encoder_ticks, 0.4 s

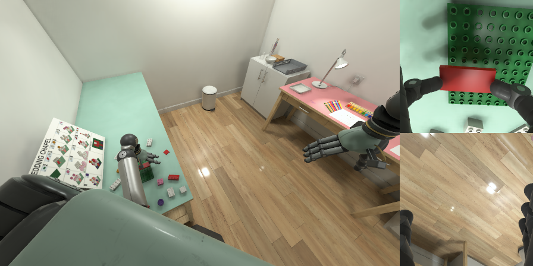R joints -39 134 40 112 -70 27 55, 491 -317 399, 0 0 -100, 0 100 0, 126, tips 0 -75 145, 23 74 147, 0 74 147, -23 74 147. L joints 4 -3 47 101 -23 -103 -68, 376 480 53, -1 0 -100, -72 69 1, 52, tips 0 36 133, 23 -84 143, 0 -34 135, -23 -86 142. Torso joints 856. Base. Head 20 49. Camera 127 26 799, 62 22 -75, 34 -94 0
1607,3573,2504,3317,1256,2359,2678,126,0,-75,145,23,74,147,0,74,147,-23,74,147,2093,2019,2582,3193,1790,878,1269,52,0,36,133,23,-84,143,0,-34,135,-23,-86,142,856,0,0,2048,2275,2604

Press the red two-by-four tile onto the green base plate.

1607,3573,2504,3317,1256,2359,2678,126,0,-75,145,23,74,147,0,74,147,-23,74,147,2083,2023,2587,3145,1791,928,1271,36,0,33,133,23,-88,141,0,-28,133,-23,-91,139,856,0,0,2048,2274,2604
